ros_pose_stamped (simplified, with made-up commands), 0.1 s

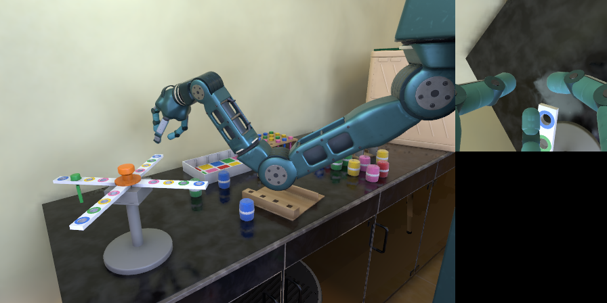R 562 430 253, 53 26 -80, -72 -36 -59, 36, tips 0 -26 153, 23 13 153, -23 13 153. Base. Camera -291 598 475, 87 -39 -32, -42 -91 -4
pose: {position: {x: 0.5617, y: 0.4296, z: 0.2533}, orientation: {x: -0.807, y: 0.501, z: -0.165, w: 0.265}}
gripper: {position: 0.0355}
thumb: {thumb_x: 0.0000, thumb_y: -0.0256, thumb_z: 0.1525}
index: {index_x: 0.0228, index_y: 0.0131, index_z: 0.1526}
middle: {middle_x: -0.0228, middle_y: 0.0132, middle_z: 0.1527}
base: {forward: 0.0000, left: 0.0000, turn_left: 0.000}

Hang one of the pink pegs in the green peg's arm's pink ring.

pose: {position: {x: 0.5870, y: 0.3701, z: 0.2430}, orientation: {x: -0.787, y: 0.537, z: -0.171, w: 0.251}}
gripper: {position: 0.0358}
thumb: {thumb_x: 0.0000, thumb_y: -0.0257, thumb_z: 0.1525}
index: {index_x: 0.0236, index_y: 0.0141, index_z: 0.1531}
middle: {middle_x: -0.0229, middle_y: 0.0128, middle_z: 0.1527}
